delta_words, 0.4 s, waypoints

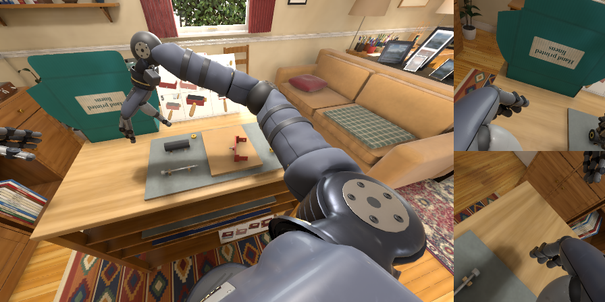R -245 298 383, 15 99 8, -88 17 -44, 96, tips 15 -12 123, 21 106 124, 4 106 125, -13 107 122, -28 104 102. L -441 230 246, 61 67 42, 67 -16 -73, 96, tips 15 12 123, 21 -106 124, 4 -106 125, -13 -107 122, -28 -104 102. Head -39 46. Camera 472, 0 71 70, 100 1 0

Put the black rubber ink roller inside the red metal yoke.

R right 0i500500500m500500500r500500500l500500500 L left 34 down 68 away 22 tipnear 25 cw 5 tipleft 14
